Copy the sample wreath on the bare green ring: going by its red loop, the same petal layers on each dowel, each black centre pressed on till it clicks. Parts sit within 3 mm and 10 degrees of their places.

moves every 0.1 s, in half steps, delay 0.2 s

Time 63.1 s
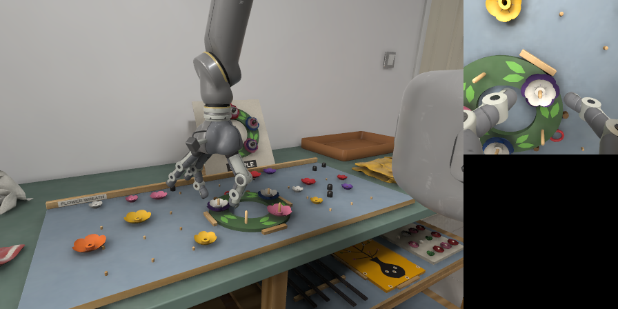C515 R491563400500600500415500553063t500456676i530624657m500542678r470623658e521410355

R433486460500456500500
R420492453500450498500
R410496448500446498500
R409500445500442500500
R409500445500440500500
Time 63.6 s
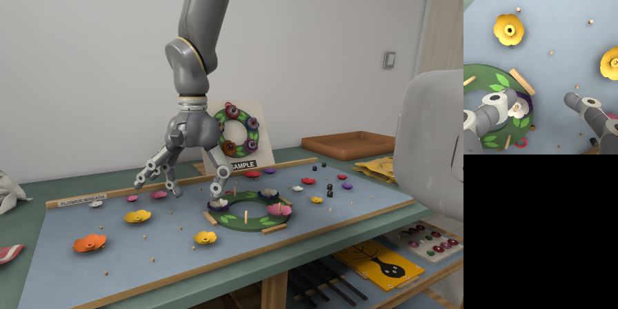C515 R474559390500600500401500515063t500456676i530624657m500542678r470624658e515410349

R408500447500442500500
R409500445500442502500
R411502446500446502500
R414506448500450500500
R424512455500454500500
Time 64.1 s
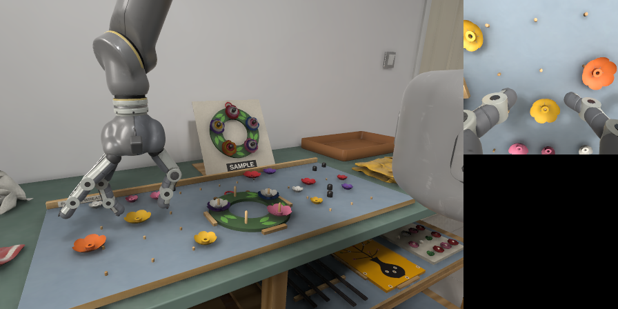C515 R448559375500600500409500459063t500456676i530624657m500542678r470624658e506416345

R441518466500460502500
R466520481500472502500
R487520491500484502500
R496512498500492502500
hold
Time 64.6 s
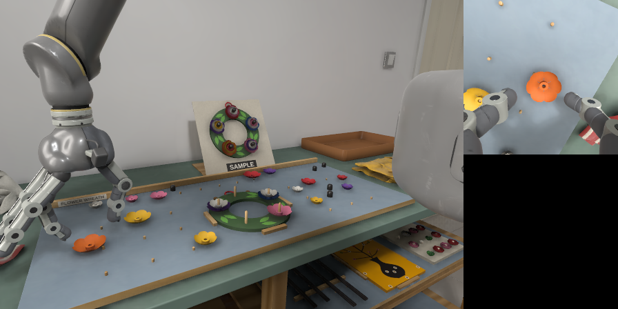C515 R432563365500600500430501429063t500456676i530624657m500542678r470624658e499425344

hold
hold
R500516500e490510495
R500530500
R500532500
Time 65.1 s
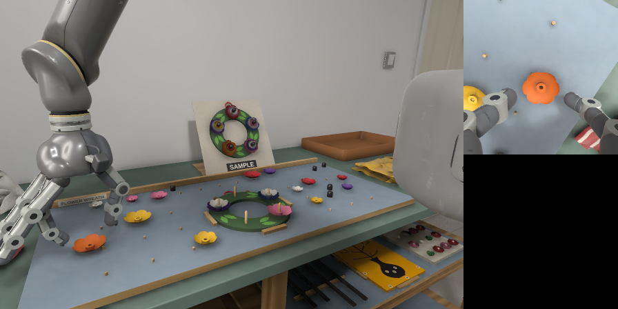C515 R432564365500600500432500427063t500456676i530624657m500542678r470624658e498426344

R500526500
R500514500
hold
hold
Rt500505500m500496500
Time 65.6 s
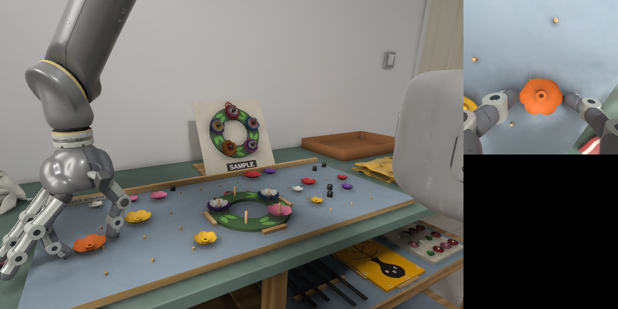C515 R432571365500600500432500427063t500456676i530624657m500542678r470624658e496429344

Rm500495500
Rt500505500m500495500
Rt500505500m500495500
Rt500501500m500498500
Rt500503499i500498503m500495499r500499501
R500500500i500496504r500496503
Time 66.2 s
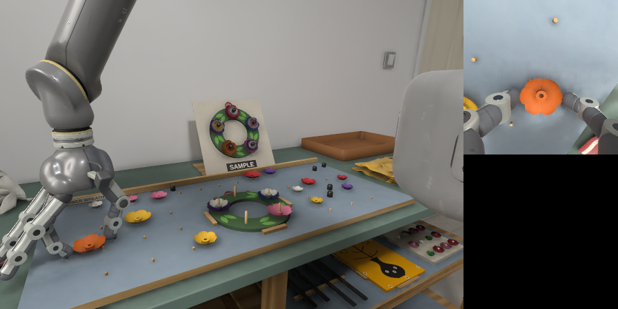C515 R432571365500600500431500427055t500461676i530624657m500539678r470624658e497429344

R500488500t500504499i500494505m500494499r500495504
R502472500500498500500i500492506r500496504
R512456503500494500500i500492506r500494505
R527446509500488500500i500493505r500495504
R557450515500482500500r500498501
